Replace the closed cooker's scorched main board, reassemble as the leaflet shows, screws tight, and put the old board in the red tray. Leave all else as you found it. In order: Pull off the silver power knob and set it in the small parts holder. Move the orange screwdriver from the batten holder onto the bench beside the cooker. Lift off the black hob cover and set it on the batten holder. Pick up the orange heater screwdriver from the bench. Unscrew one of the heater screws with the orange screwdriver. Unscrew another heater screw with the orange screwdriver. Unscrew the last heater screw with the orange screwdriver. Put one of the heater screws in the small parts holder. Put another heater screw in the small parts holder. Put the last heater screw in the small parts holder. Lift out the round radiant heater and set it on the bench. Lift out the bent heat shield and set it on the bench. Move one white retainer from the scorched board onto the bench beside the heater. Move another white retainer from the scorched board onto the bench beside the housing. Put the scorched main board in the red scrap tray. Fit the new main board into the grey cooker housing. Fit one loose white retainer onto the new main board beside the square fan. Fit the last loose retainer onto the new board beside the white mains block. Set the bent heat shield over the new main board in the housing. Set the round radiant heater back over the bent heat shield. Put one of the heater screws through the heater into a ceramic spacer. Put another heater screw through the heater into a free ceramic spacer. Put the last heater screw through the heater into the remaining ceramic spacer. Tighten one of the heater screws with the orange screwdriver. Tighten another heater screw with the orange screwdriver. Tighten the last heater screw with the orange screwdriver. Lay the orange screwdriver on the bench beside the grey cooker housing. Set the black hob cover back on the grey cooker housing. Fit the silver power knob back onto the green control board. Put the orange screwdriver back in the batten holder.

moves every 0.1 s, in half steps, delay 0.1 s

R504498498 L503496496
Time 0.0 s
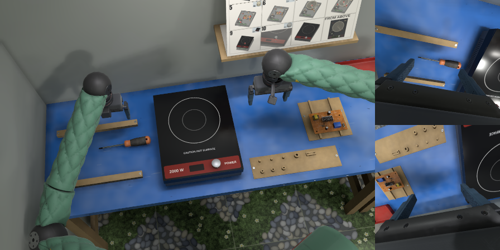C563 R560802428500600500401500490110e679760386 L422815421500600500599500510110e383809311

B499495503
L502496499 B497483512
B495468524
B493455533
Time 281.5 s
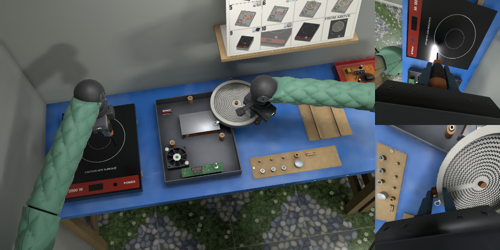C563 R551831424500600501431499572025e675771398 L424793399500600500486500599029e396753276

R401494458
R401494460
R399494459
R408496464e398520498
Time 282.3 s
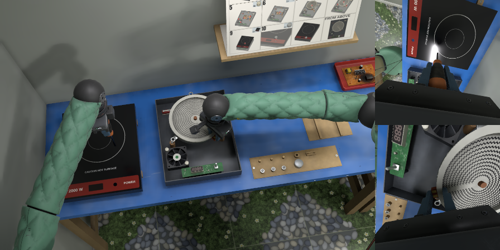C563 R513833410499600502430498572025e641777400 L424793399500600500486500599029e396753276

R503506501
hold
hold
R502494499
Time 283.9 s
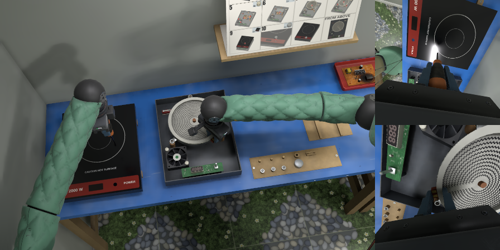C563 R513836410500600500431500572025e639778400 L424793399500600500486500599029e396753276

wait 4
R502500499
R499500498
hold
R500498496
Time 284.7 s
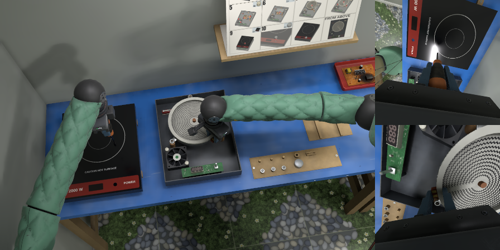C563 R513836410500600500431500572025e639778400 L424793399500600500486500599029e397753276

R502498495
hold
R504498496
R507498496
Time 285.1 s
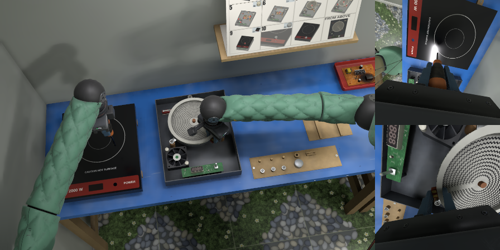C563 R513836410500600500431500572025e639778400 L424793399500600500486500599029e397753276

hold
R504494500
hold
R505494502
R504494503
hold
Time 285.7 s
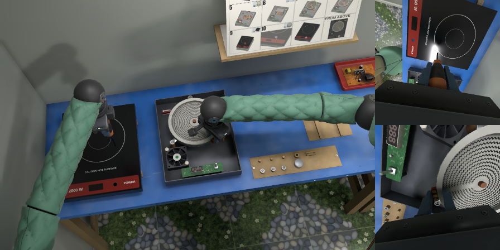C563 R513837410501600500431501572025e639778400 L424793399500600500486500599029e396753276

R501494502
hold
R500494500
hold
R502496499
R504498498
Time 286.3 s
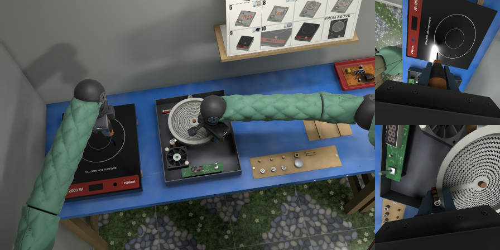C563 R513836410501600500431501572025e639778400 L424793399500600500486500599029e397753276

hold
hold
hold
R502498499497500499519
hold
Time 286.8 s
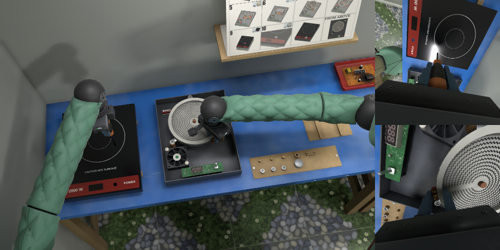C563 R513837410500600500431500572025e639778400 L424793399500600500486500599029e396753276

hold
hold
hold
hold
R507484496500502500500
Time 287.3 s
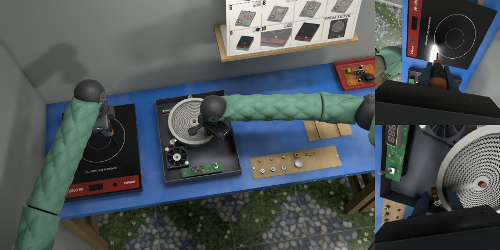C563 R513837410501600499431501572044e639778400 L424793399500600500486500599029e397753276

R516460492500504500500
R541454479502512499470
R574472460502524499500
R597492449500532500500
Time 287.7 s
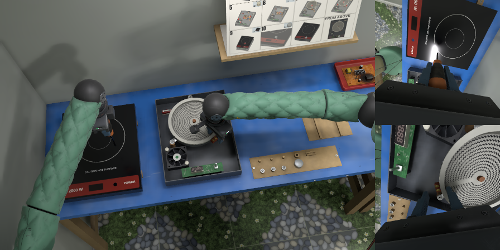C563 R517831408501600500434501575044e643776401 L424793399500600500486500599029e397753276

R607498446500534500500
R605498447500534500500
R604500445500534500500
R603500446500534500500e591524467
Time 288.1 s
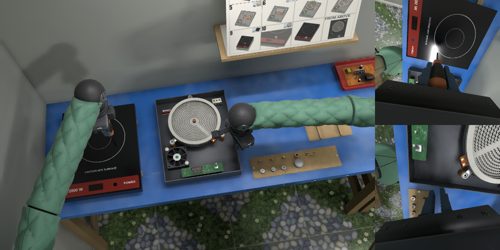C563 R537830398501600500453500588014e663780397 L424792399500600500486500599029e396753276

R604500445500534500500
R599506448500532500500
R587514456500528500500
R564530467499520498500
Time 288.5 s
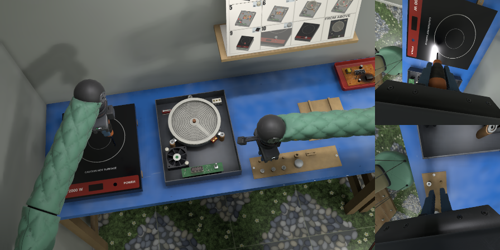C563 R558831387500600501476499597014e684783390 L424793399500600500486500599029e396753276

R536540482499510498500
R514534493500504500500
R505516497
hold
